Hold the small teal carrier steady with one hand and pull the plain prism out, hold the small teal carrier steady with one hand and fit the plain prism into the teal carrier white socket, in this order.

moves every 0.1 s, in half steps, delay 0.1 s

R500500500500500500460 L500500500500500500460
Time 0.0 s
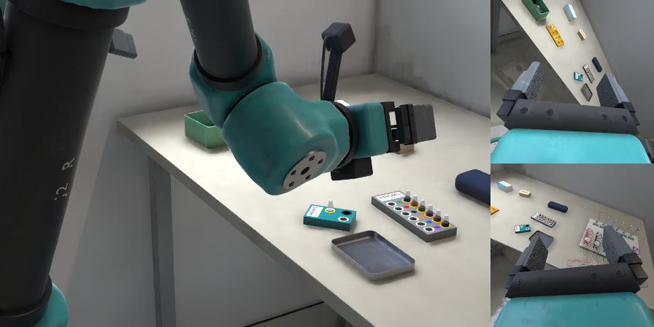C523 R539577466566520572574466442094 L447582555563536569574443463094

R501506513498498501460 L509506501496498502460
R501518532492494501460 L523518503493496505460
R501532554486490502460 L539530505489492509460
R501542574480486504464 L552540506485488511460
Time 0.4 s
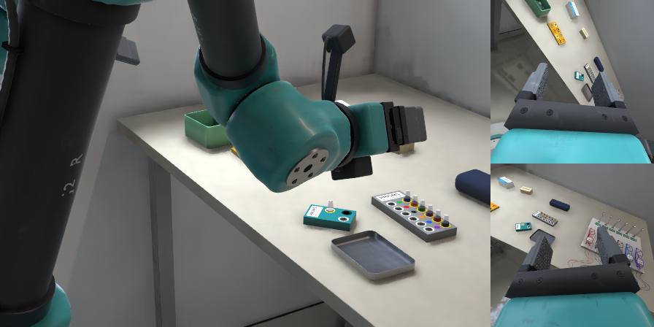C523 R539580470564523573576464445072 L450585556560540569576444467071

R501546584479482507500 L560546507481486510460
R499546585480480509500 L559546506478486509460
R498548583478478509500 L559546506477488507500
R500548582478478509500 L561546507479488507500
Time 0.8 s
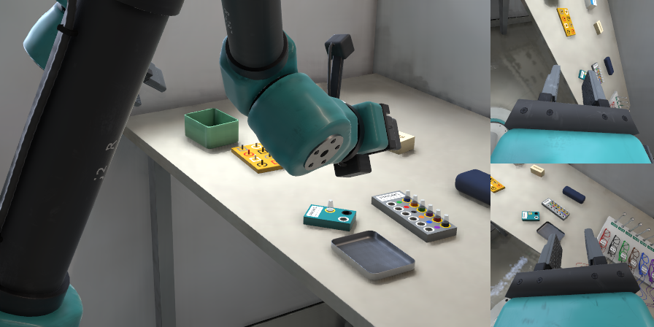C523 R539590488552538576584461462040 L463595557549555568583446484035

R500546582479478511500 L561544507478488505500
R498546583479478511500 L561544505476488504500
R498546583479476513500 L559544506476486504500
R498548583479474513500 L561546505477488501500
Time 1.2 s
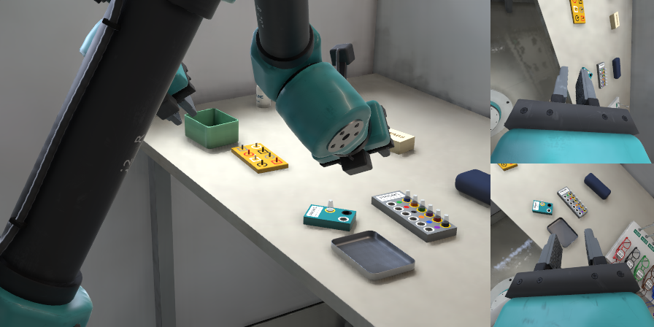C523 R539600507536554576592464483040 L477605558540568562585448501017

R498548583481474512500 L562546504476488499500
R497546581482474514500 L561544505476488499500
R497544581483474516500 L561544505475490497500
R497542581485472515500 L561544505474490496500
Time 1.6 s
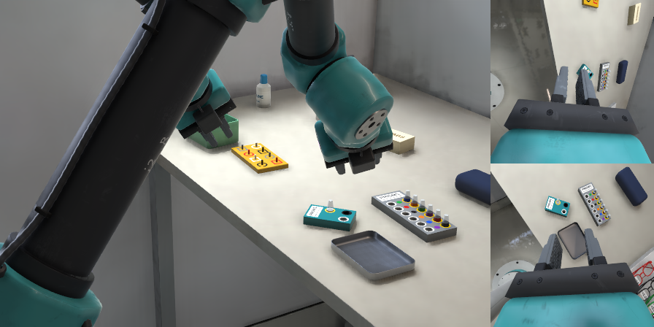C523 R539611525514568572596473506040 L490615559534578552585450518017

R496544584485470515500 L565544505476490495500
R498544583487470516500 L564544503475490493500
R498544583489468515500 L562544504475490491500
R497544581489468515500 L561544507476490490500
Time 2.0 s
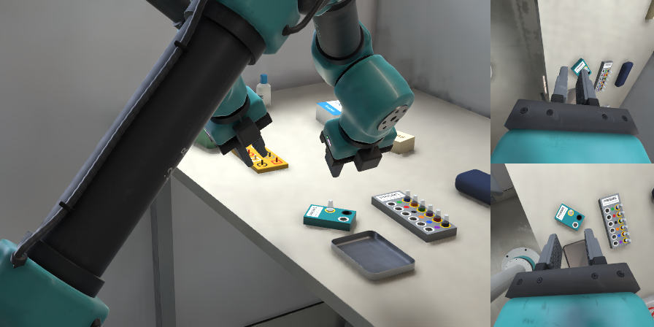C523 R539620543490576565594486530040 L504625560534586539581452535017

R497542575491470515500 L561540505479490491500
R499536564495472513500 L551534502482492493500
R501526548498480510500 L538524502486496493500
R500518535499486507500 L525518503491496493500
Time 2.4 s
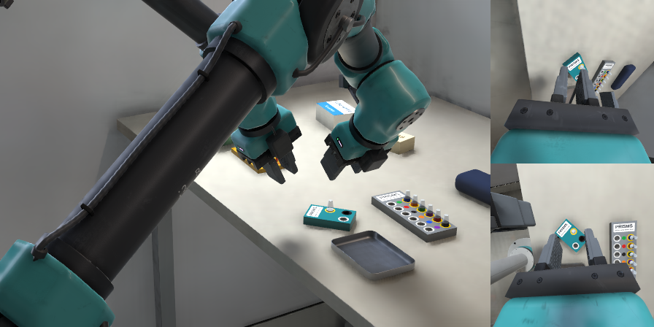C523 R539629559469577556586498551040 L516633561536589528575454547017

R500510520501492502500 L516510502
R500506511501496502500 L509506501
R500502504 L504502498499500498500
hold
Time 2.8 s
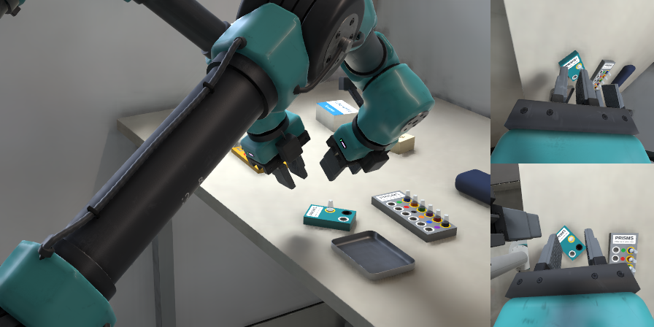C523 R539631563464577553583500556040 L519635561538589526573454550017

hold
hold
R494514500500500500479 L503518501
R487530501 L507538501
R484542503 L511550500
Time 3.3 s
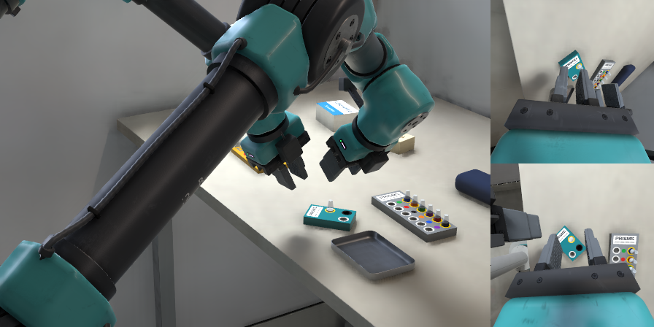C523 R538632563464576554583500555038 L519636561539588526573453550017

R485540500 L510548498500498500500
R487540501 L509544501
R491532504 L507534501
R495528504 L506528504
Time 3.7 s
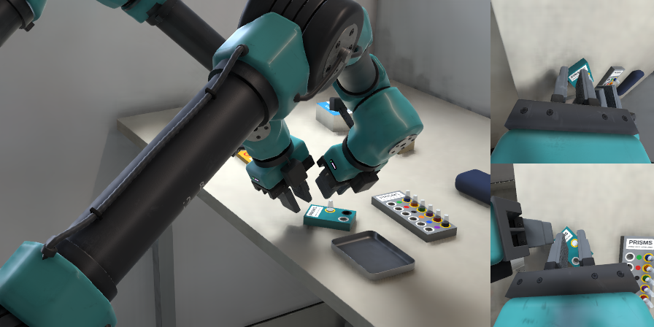C523 R535641563464576554583500556019 L522646561538589526573454550017

R497524503 L505524502500500500494
R499518503 L503518501
L502514499
R500502500 L500516500
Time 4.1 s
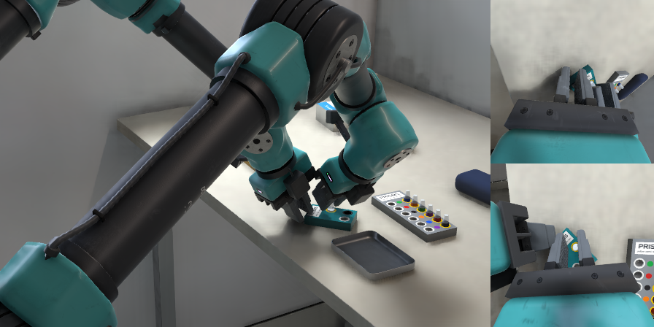C523 R534646564464576553583500556019 L523651562539588526573453550012

R500500500500500500481
hold
hold
hold
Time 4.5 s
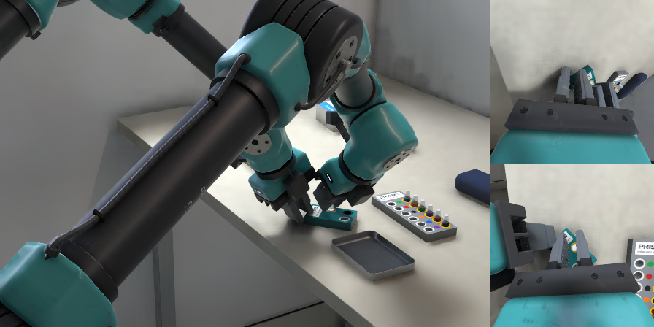C523 R534646564464576554583500555011 L523651562539588526572453550012

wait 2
R497498499
R499494498
R500486500
R500480500
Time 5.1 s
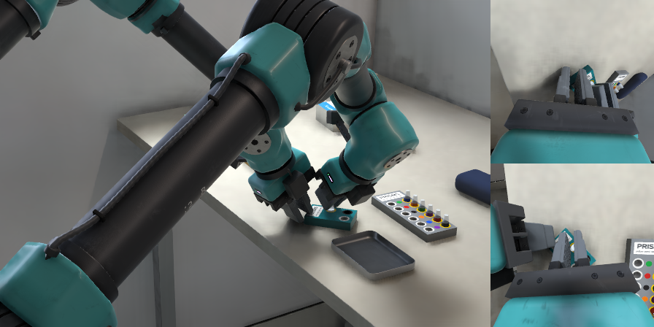C523 R534646564464577554583500555010 L523651562540588526572453550012

R499476498
R503478492
R511488480 L500514500500500504500
R520494465
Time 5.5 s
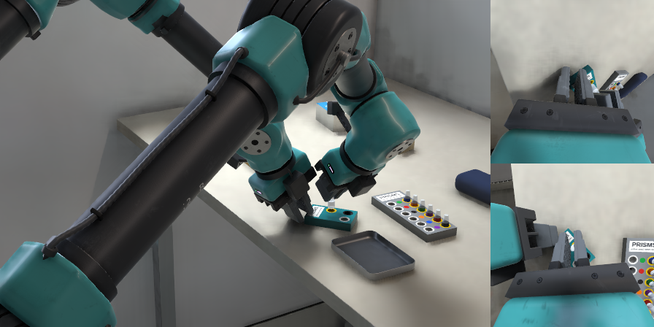C523 R534641563464576554583500556010 L523651562540588526572452550013

R521502463
R515508470
R509510485
R505508496
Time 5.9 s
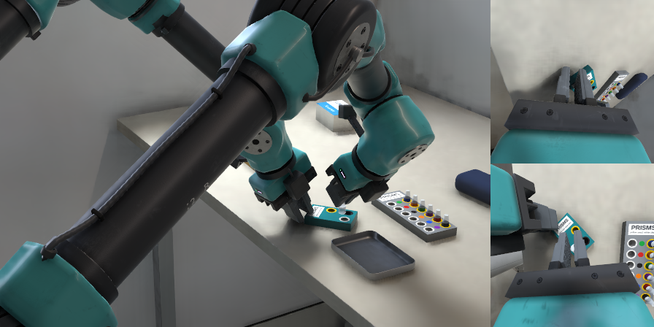C523 R538641556464576554583500556010 L523651562539588526572453550012

hold
hold
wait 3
R500502500
R502504499
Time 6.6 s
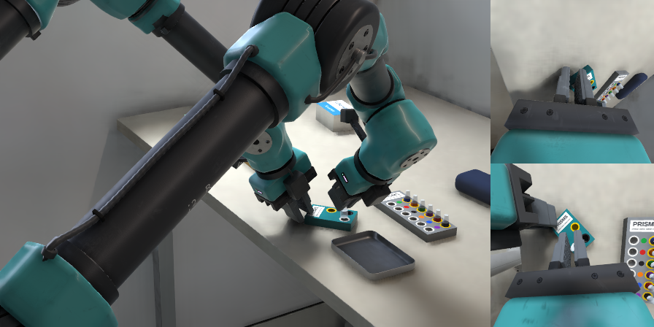C523 R539642556464576553583500556010 L523651562539588526572453550012

R502506499
R501506502
R501510502
R500512500
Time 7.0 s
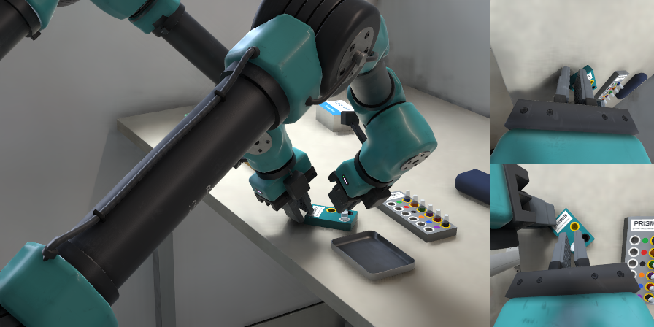C523 R539643556464576553583500556010 L523651562539588526572453550012

hold
R500504500
hold
hold
R500506500
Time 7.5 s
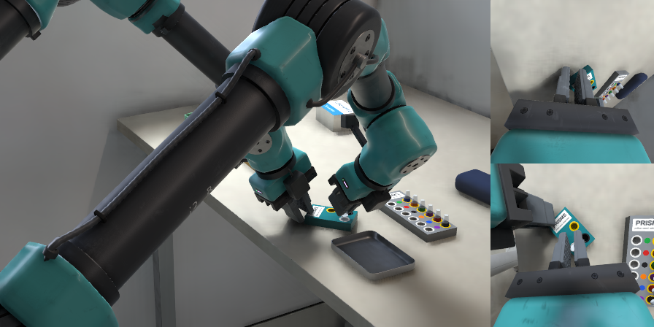C523 R539644556464576554583500556010 L523651562539588526572453550012

R500510500
R500512500
R500512500
hold
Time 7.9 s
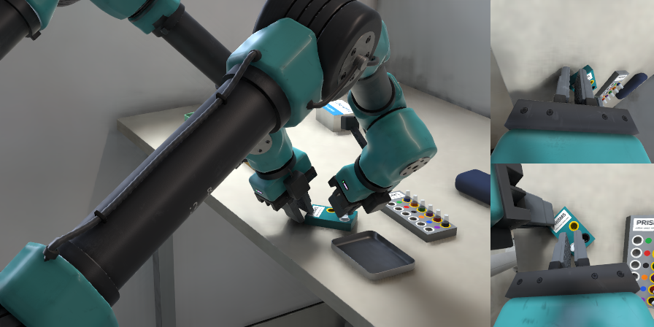C523 R539645556464576554583500555010 L523651562539588526572453550013

hold
R500504500
R500502500
R500500500
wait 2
R500504500
R500508500
hold
R500506500500500500510
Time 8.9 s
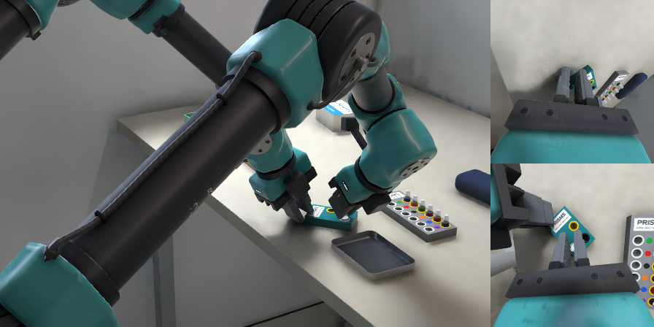C523 R539646556464576554583500556010 L523651562539588526572453550013

R500504500499500498509
hold
R500500500500500500500
R500496500
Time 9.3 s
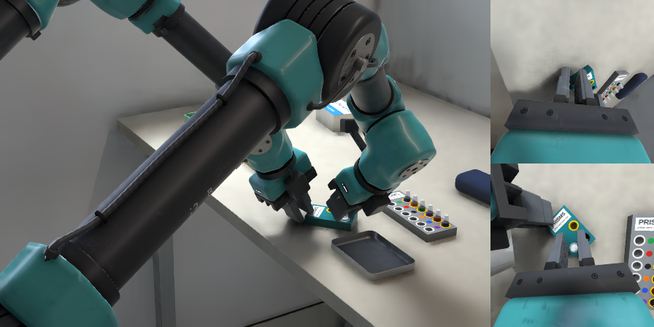C523 R539646556464577553583500556019 L523651562539588526572453550013

R503476497
R506454493
R511438485
R515430479 L497512499
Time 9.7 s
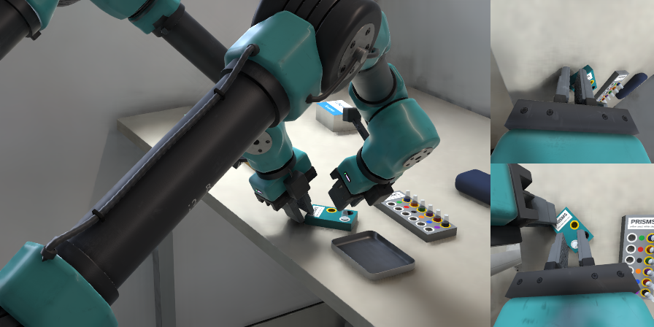C523 R540640554464577554583500555019 L523651562539588526572453550013

R521422472 L497492497
R525416466500500500521 L494468496500500504528
R522428469 L488440492501500502500
R514448477 L481426486
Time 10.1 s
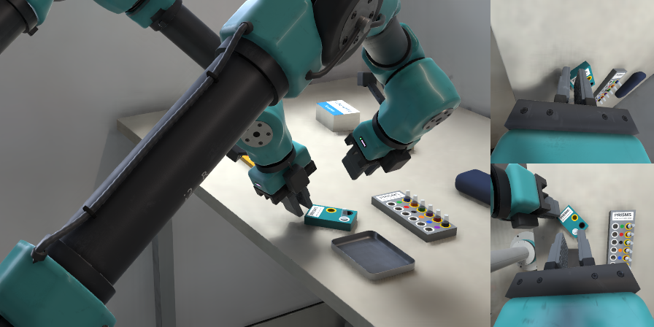C523 R544623548465577554583500555024 L522646561538589526573454550016

R506472489 L479420485
L479422485
L485442491
L491464495
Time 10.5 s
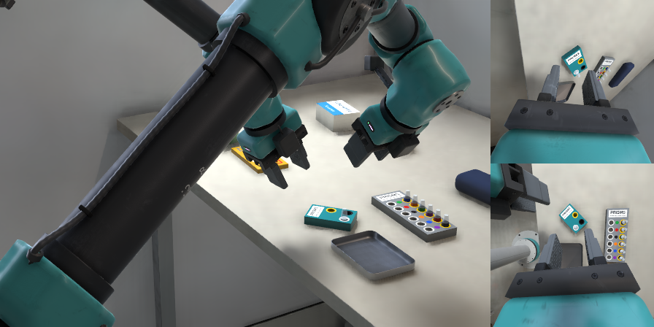C523 R546617546464577554583500555040 L517629558538589527573454550041

L497486497
hold
hold
hold
